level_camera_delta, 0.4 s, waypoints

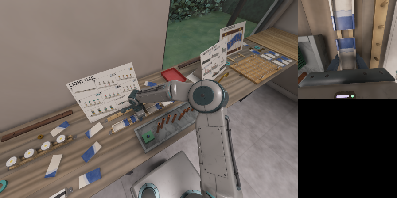R -70 687 341, 0 100 0, -50 0 87, 50. Base. Head 60 54. Camera 717, 0 81 58, 100 0 0

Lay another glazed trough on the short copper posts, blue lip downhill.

R503476500499501500490 B500500500
